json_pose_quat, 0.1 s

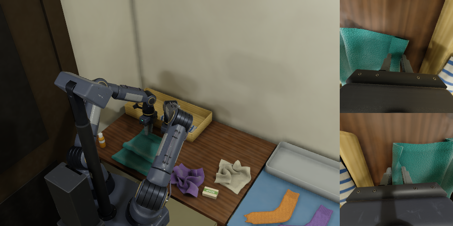R 526 43 31, -14 0 -99, -99 0 14, 28. L 528 193 30, -14 0 -99, 99 0 -14, 28. Base. Camera -607 -828 1376, 62 47 -63, 57 -82 -5
{"right": {"position": [0.526, 0.043, 0.031], "rotation": [0.048, 0.706, -0.704, -0.048], "gripper": 0.028}, "left": {"position": [0.528, 0.193, 0.030], "rotation": [0.050, -0.707, -0.704, 0.051], "gripper": 0.028}, "base": [0.000, 0.000, 0.000]}

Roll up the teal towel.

{"right": {"position": [0.528, 0.046, 0.020], "rotation": [0.053, 0.703, -0.707, -0.054]}, "left": {"position": [0.530, 0.192, 0.019], "rotation": [0.057, -0.706, -0.703, 0.058]}}
